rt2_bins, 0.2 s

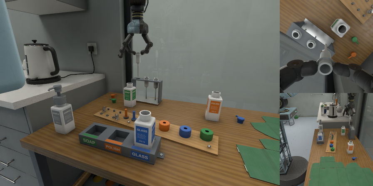R 897 102 296, 1 1 -100, -49 87 0, 25, tips 0 -27 158, 30 97 175, 0 21 160, -30 101 174. Base. Camera 130 -193 339, 89 33 -32, 35 -94 0

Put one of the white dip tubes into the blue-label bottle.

0 90 111 129 127 128 124 238 128 128 128 128 126 129 128 128 128 128 126 129 128 128 128
